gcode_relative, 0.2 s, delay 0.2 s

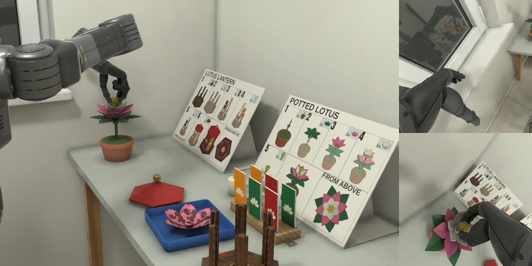R 638 -269 214, 0 0 -100, 58 -81 0, 20, tips 15 30 124, 24 64 125, 6 65 125, -10 40 60, -21 39 54. L 411 238 356, 0 0 -100, -100 0 0, 96, tips 15 12 123, 21 -106 124, 4 -106 125, -13 -107 122, -28 -104 102. Camera -967 -557 591, 95 0 -30, 0 -100 0

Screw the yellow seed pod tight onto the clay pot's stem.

T1 G91 G1 X-0.1 Y0.3 Z1.0 A0.0 B0.0 C2.4 S5.8
T1 M100 (thumb) -1.7 -14.0 4.5
T1 M100 (index) 0.8 6.9 2.0
T1 M100 (middle) 0.2 7.0 2.3
T1 M100 (ring) 0.1 -0.1 1.1
T2 G91 G1 X-0.3 Y-0.2 Z0.2
